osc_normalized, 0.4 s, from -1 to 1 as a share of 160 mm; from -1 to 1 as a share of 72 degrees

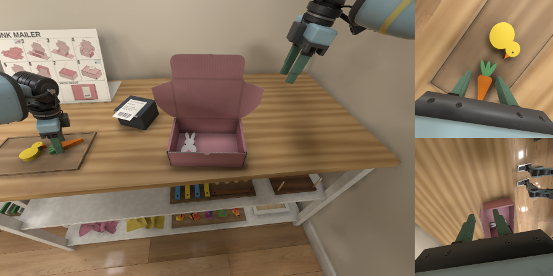R 642 -220 253, 0 18 -98, -100 1 0, 40. L 583 510 30, -14 22 -96, 87 50 -1, 54. Base. Head 0 47. Camera 202 0 469, 68 0 -73, 0 -100 0

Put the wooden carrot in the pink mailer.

[0.000, 0.000, 0.000, 0.000, 0.000, 0.000, 0.27, 0.001, 0.002, -0.016, 0.000, 0.000, 0.000, 0.69, 0.000, 0.000, 0.000, 0.000, 0.000]
